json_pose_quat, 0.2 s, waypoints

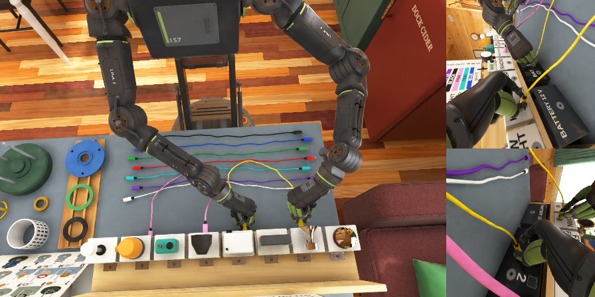R 605 129 42, 72 2 -69, -3 100 0, 2, tips 14 34 124, 16 58 126, 6 45 63, -10 43 56, -22 41 51. L 606 288 149, 72 1 -70, -2 100 0, 2, tips 13 -34 124, 16 -57 125, 7 -45 63, -10 -43 56, -22 -42 51. Base. Camera 706 96 988, -37 -2 -93, 5 100 -4
{"right": {"position": [0.605, 0.129, 0.042], "rotation": [0.394, -0.014, 0.919, 0.004], "gripper": 0.002, "thumb": [0.014, 0.034, 0.124], "index": [0.016, 0.058, 0.126], "middle": [0.006, 0.045, 0.063], "ring": [-0.010, 0.043, 0.056], "little": [-0.022, 0.041, 0.051]}, "left": {"position": [0.606, 0.288, 0.149], "rotation": [0.389, -0.007, 0.921, 0.003], "gripper": 0.002, "thumb": [0.013, -0.034, 0.124], "index": [0.016, -0.057, 0.125], "middle": [0.007, -0.045, 0.063], "ring": [-0.010, -0.043, 0.056], "little": [-0.022, -0.042, 0.051]}, "base": [0.000, 0.000, 0.000]}

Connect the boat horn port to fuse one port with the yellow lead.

{"right": {"position": [0.607, 0.129, 0.042], "gripper": 0.000, "thumb": [0.017, 0.062, 0.113], "index": [0.021, 0.031, 0.113]}, "left": {"position": [0.607, 0.288, 0.149], "rotation": [0.390, -0.008, 0.921, 0.004], "gripper": 0.000, "thumb": [0.017, -0.058, 0.114], "index": [0.020, -0.034, 0.114], "ring": [-0.010, -0.043, 0.057], "little": [-0.021, -0.042, 0.051]}}
